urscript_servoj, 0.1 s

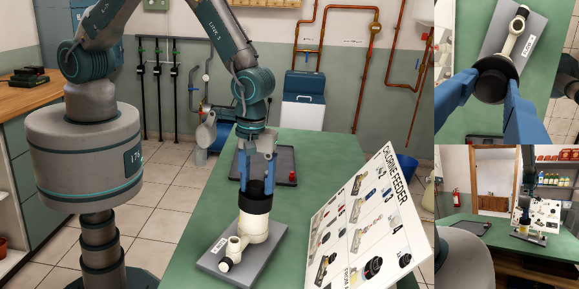R joints 25 40 101 1 38 -101, 543 -233 954, 1 0 -100, -97 23 -1, 44. Torso joints 262. Camera 576 -982 1386, -13 91 -40, 99 16 3
servoj([0.4287, 0.7010, 1.7662, 0.0099, 0.6602, -1.7713])
rq_move(129)
set_torso([0.262])

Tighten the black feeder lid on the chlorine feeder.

servoj([0.4262, 0.7024, 1.7650, 0.0094, 0.6611, -1.6943])
rq_move(145)
